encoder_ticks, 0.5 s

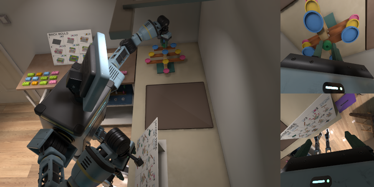R joints 143 43 -88 105 -63 105 -114, 431 -199 403, 0 0 -100, 0 -100 0, 110. L joints -26 84 73 50 -109 105 -154, 231 830 236, -1 1 -100, -96 27 1, 28. Torso joints 434. Base. Camera 727 -471 1274, -35 56 -75, 91 39 -12
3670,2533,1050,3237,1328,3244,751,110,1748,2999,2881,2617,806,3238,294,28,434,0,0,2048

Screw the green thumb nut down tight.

3670,2533,1050,3238,1329,3244,751,110,1746,3007,2875,2605,807,3240,304,39,434,0,0,2048
